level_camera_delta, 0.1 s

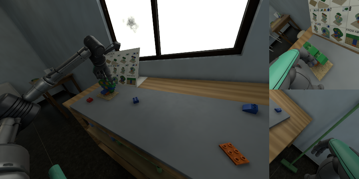R 483 123 -136, 0 100 0, 47 0 88, 54, tips 15 12 124, 24 81 126, 7 81 125, -10 40 66, -21 39 59. L -195 190 482, 4 100 5, 58 2 -82, 54, tips 15 -12 124, 24 -81 126, 6 -81 125, -10 -40 65, -22 -39 58. Base. Head 35 12. Camera 344, -11 50 86, 97 22 0

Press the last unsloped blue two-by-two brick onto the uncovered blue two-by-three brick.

R500501500500500500501t500500500i500500499m500500500r500500499l500500499 L557515473498522503501t500500500m500501500r500500501l500500501 B500500500
